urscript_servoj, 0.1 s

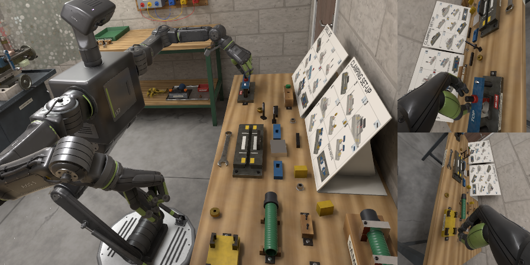R joints 81 86 -60 95 110 -74 -65, 452 -449 201, 35 -20 -91, 40 91 -4, 0, tips 14 37 123, 19 48 125, 6 44 68, -10 41 60, -22 40 55. L joints 86 97 -82 105 90 -51 -33, 434 510 120, 22 32 -92, -83 56 -1, 22, tips 15 -29 124, 24 -65 125, 6 -65 125, -10 -41 60, -22 -40 54. Torso joints 383. Base. Camera 748 -837 703, -34 77 -54, 94 33 -12
servoj([1.4136, 1.5005, -1.0439, 1.6552, 1.9155, -1.2984, -1.1304]) # right
rq_move(255) # right
set_thumb([0.014, 0.037, 0.123]) # right
set_index([0.019, 0.048, 0.125]) # right
set_middle([0.006, 0.044, 0.068]) # right
set_ring([-0.010, 0.041, 0.060]) # right
set_little([-0.022, 0.040, 0.055]) # right
servoj([1.5068, 1.6995, -1.4330, 1.8350, 1.5772, -0.8891, -0.5829]) # left
rq_move(197) # left
set_thumb([0.015, -0.029, 0.124]) # left
set_index([0.024, -0.065, 0.125]) # left
set_middle([0.006, -0.065, 0.125]) # left
set_ring([-0.010, -0.041, 0.060]) # left
set_little([-0.022, -0.040, 0.054]) # left
set_torso([0.383])
set_base([0.000, 0.000, 0.0000])

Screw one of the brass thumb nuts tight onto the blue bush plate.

servoj([1.4577, 1.5018, -1.0910, 1.6544, 1.9192, -1.2954, -1.1319]) # right
set_thumb([0.015, 0.040, 0.122]) # right
set_index([0.018, 0.050, 0.125]) # right
set_ring([-0.010, 0.042, 0.061]) # right
set_little([-0.021, 0.040, 0.055]) # right
servoj([1.6149, 1.7070, -1.4937, 1.8712, 1.6166, -0.8963, -0.5867]) # left
rq_move(158) # left
set_thumb([0.015, -0.020, 0.124]) # left
set_index([0.024, -0.074, 0.125]) # left
set_middle([0.006, -0.074, 0.125]) # left
set_ring([-0.010, -0.041, 0.064]) # left
set_little([-0.022, -0.040, 0.057]) # left
set_base([0.000, 0.000, 0.0001])
